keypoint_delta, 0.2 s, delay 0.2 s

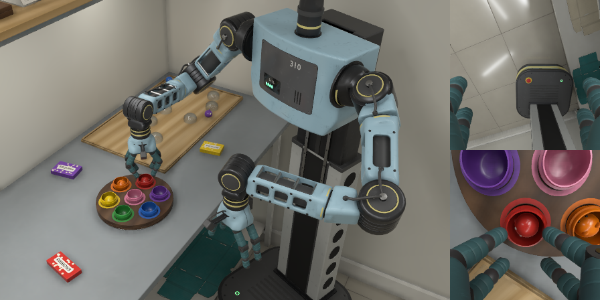R -234 990 1233, 0 100 0, -98 0 -22, 34, tips 18 -25 131, 19 25 131, -19 25 131, -19 -25 131. L 39 916 857, 0 100 0, -64 0 77, 112, tips 19 66 131, 19 -66 131, -19 -66 131, -19 66 131. Base. Camera 1051, 1 59 80, 100 -2 0

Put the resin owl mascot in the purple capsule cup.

R503500506503500504496500498t500499500i500501500m500501500r500499500 L500500500
